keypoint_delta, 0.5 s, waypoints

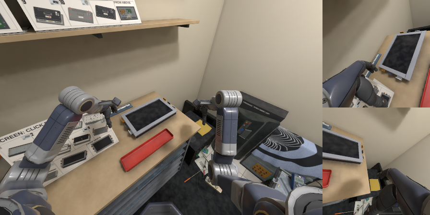R 229 456 428, 0 100 0, -3 0 100, 96, tips 15 -12 123, 21 106 124, 4 106 125, -13 107 122, -28 104 102. L -252 415 372, 0 100 0, 10 0 -100, 86, tips 15 4 124, 24 -94 126, 6 -98 125, -10 -40 66, -21 -39 60. Base. Camera 663, 0 68 73, 100 0 0

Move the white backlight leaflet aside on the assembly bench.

R500500500500500500500500500 L426485477510498539491500455t500480500i500517500m500519500r500500500l500500501 B500500500
